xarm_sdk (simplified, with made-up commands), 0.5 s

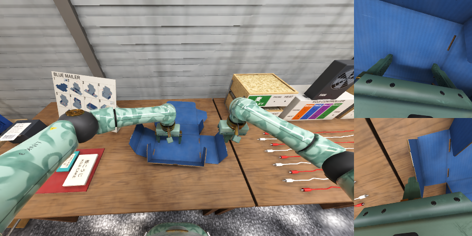R 476 -241 73, 2 -1 -100, 6 100 -1, 0. L 509 43 15, 0 0 -100, 7 100 0, 103. Base. Head 0 46. Camera 147 0 566, 70 0 -72, 0 -100 0
right.set_servo_cartesian([476.4, -240.9, 73.1, -179.7, 1.4, 176.4])
right.set_gripper_position(0)
left.set_servo_cartesian([509.0, 43.0, 14.8, -180.0, 0.2, 175.7])
left.set_gripper_position(799)
base.move(0.0, 0.0, 0.0)
head.move(0.1, 46.0)

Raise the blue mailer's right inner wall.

right.set_servo_cartesian([476.6, -248.4, 71.9, -179.8, 1.2, 176.5])
left.set_servo_cartesian([508.2, 44.4, 3.5, -179.9, -0.1, 175.5])
left.set_gripper_position(804)
base.move(0.0, -0.1, 0.0)
